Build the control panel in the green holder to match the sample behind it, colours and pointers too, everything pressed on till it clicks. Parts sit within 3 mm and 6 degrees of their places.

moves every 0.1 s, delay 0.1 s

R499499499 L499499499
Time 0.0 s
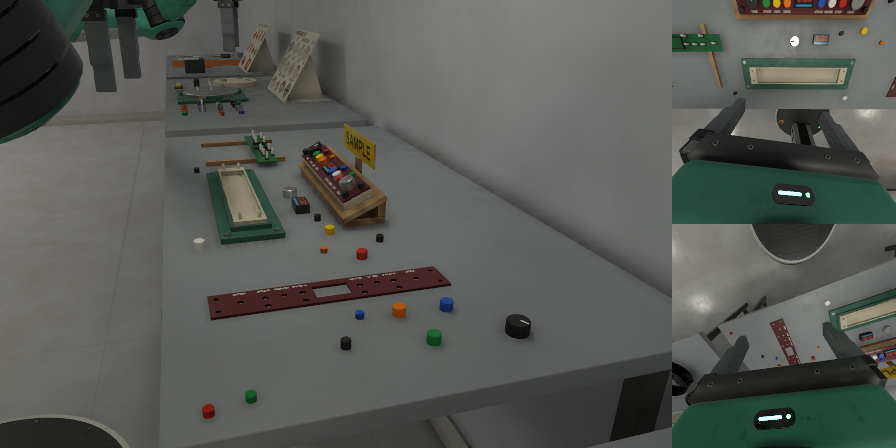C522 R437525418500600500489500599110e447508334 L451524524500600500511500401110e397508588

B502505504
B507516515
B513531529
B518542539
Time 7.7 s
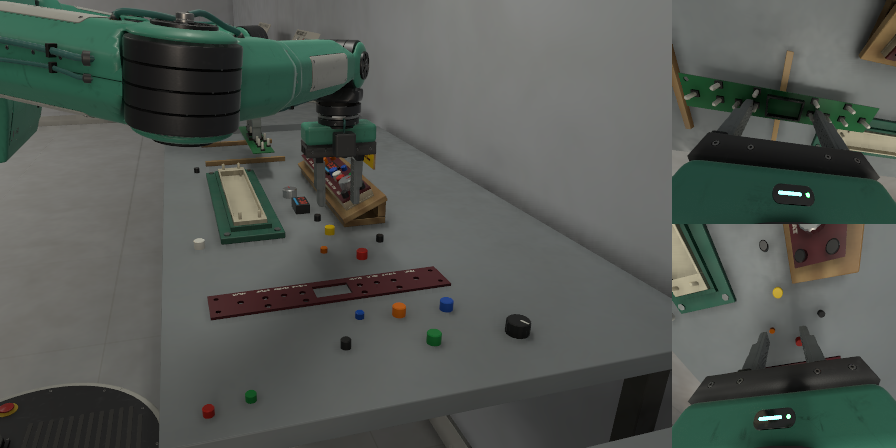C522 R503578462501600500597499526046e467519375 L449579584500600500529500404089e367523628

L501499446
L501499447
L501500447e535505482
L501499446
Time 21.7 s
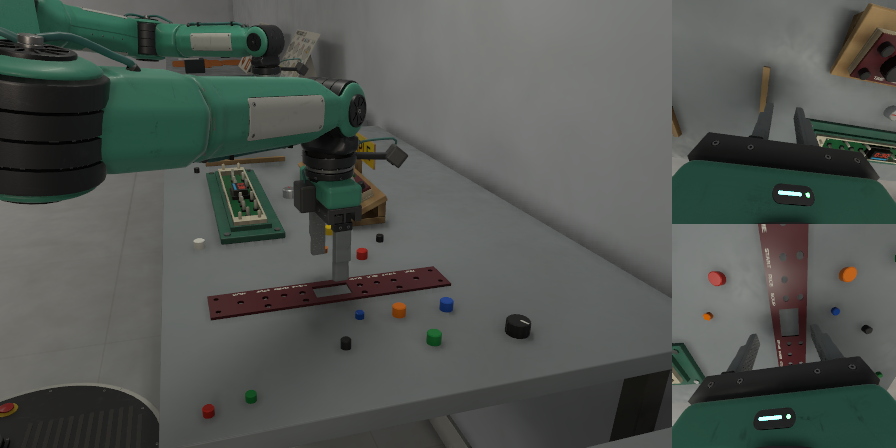C522 R500588421500600500536501407076e447522346 L459579581500600499529499404031e376525625

R501511497
R499504500500502500500
R499499500
hold
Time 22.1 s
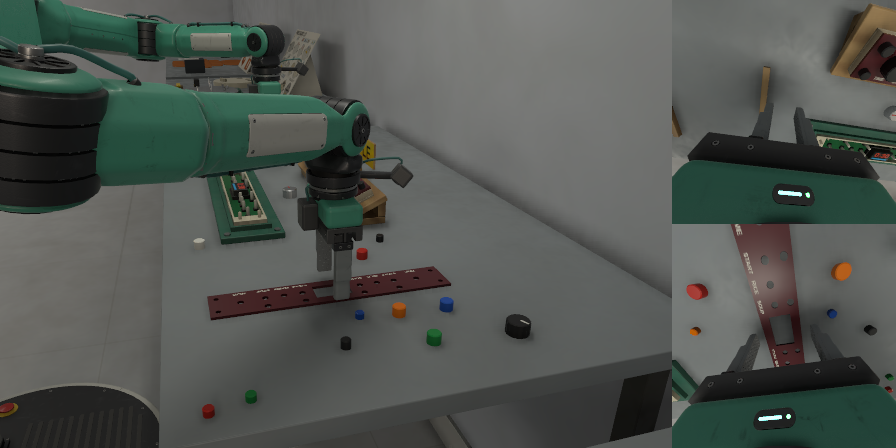C522 R501592420500600500529500404076e447523345 L459579581500600499529499404031e376525625

R499499500
R499503501500500499500
R499507502500500499494
R499508502
R499506501
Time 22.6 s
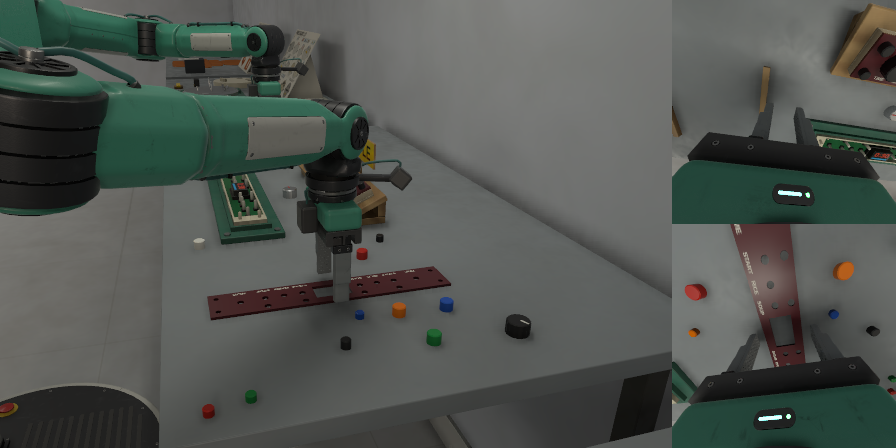C522 R501594420501600500529500404076e447524345 L459579581500600499529499404031e376525625

R499503500
hold
hold
R499499500500500500496
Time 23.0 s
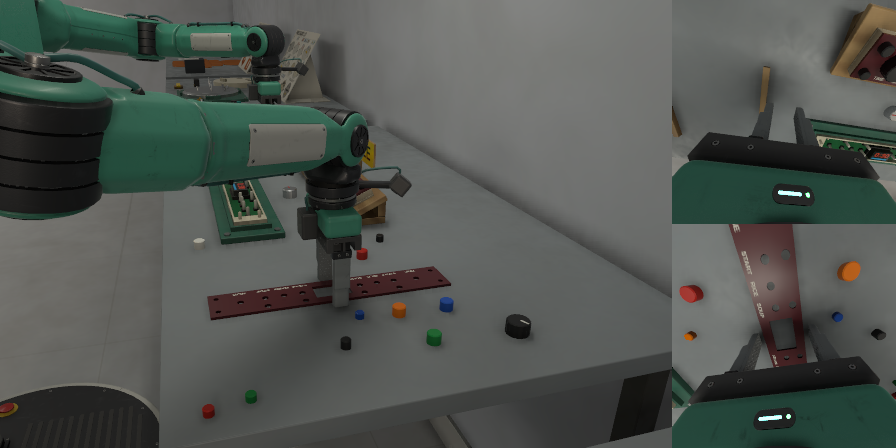C522 R501596420501600500529500404070e447525346 L459579581500600499529499404031e376525625

R499500500
R499500500500500500479
hold
hold
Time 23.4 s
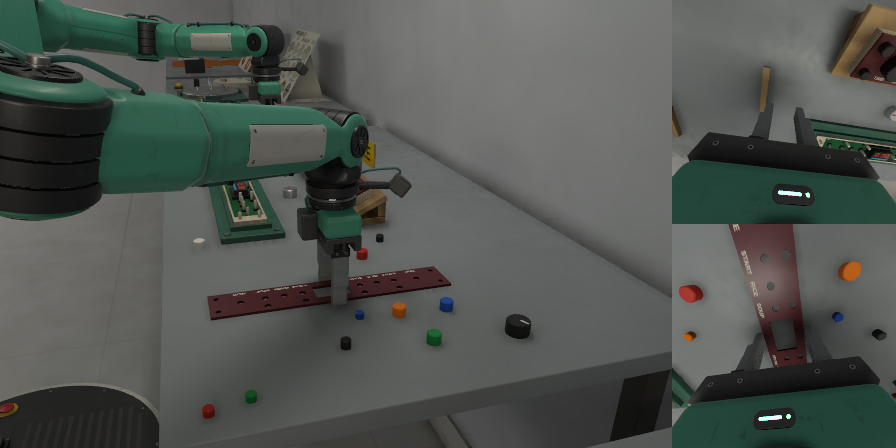C522 R501596420500600500529500404057e447525346 L459579581500600499529499404031e376525625

hold
R499493500
R499481500500499500500
R499467501500495500500e501486498
R498455503500488500500
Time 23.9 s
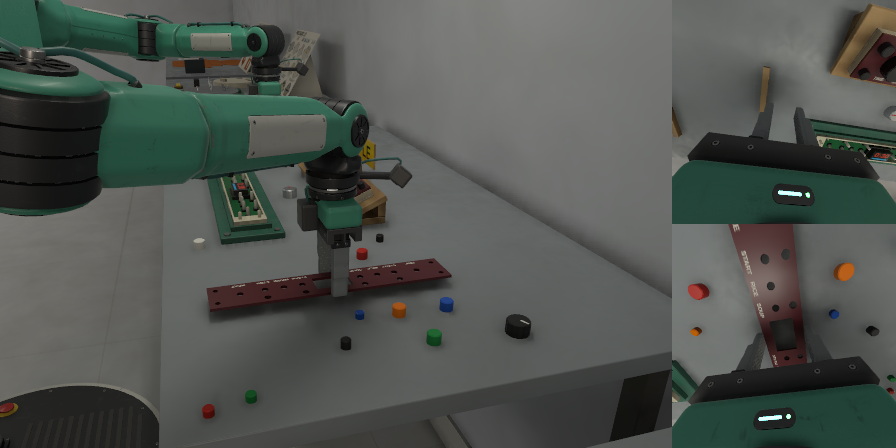C522 R501591421500600500530500405057e447524345 L459579581500600499529499404031e376525625

R495448508500483500500
R491449515500482500500
R486457526500482500500
R481471537500482500500
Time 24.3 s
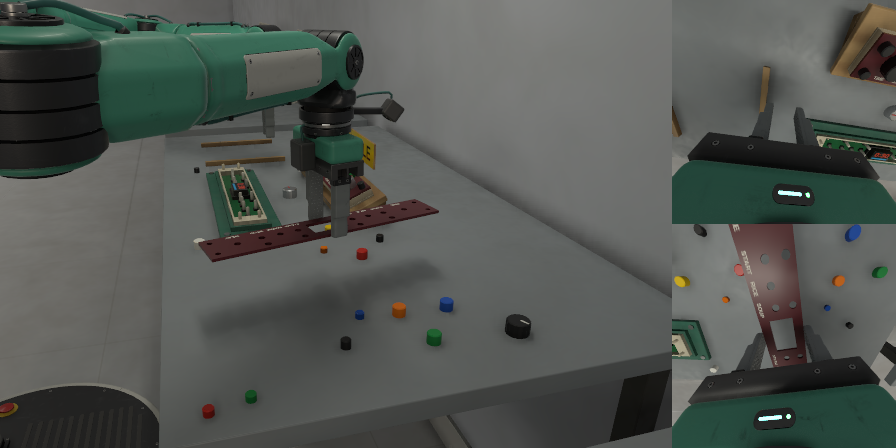C522 R498570425501600501552500415057e448517345 L459579581500600499529499404031e376525625

R477485544500482500500
R475493548500481500500
R474498548500482501500e523500531
R474499548500482501500
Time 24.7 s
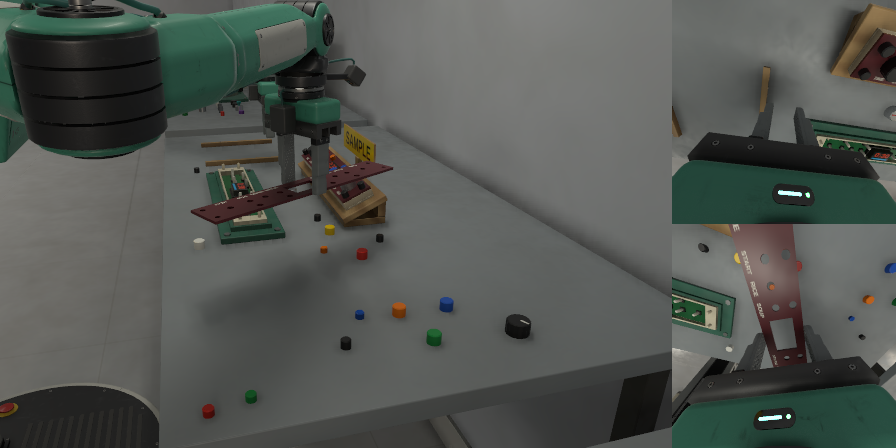C522 R489565444501600500574499432057e455516354 L459579581500600499529499404031e376525625

R474499549500482500500
R474499549500482500500
R474499549500482500500
R475499548501482500500
